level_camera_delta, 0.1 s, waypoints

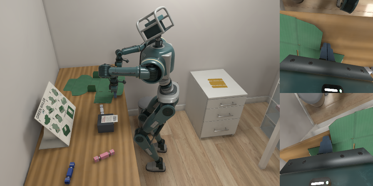R -209 1101 1984, 0 100 -1, -2 -1 -100, 0. L -219 1101 1563, 0 100 0, -2 0 -100, 0. Base. Camera 1119, 0 56 83, 100 1 0

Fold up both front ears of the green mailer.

R499501488500499500500 L501501513500499500505 B500500500
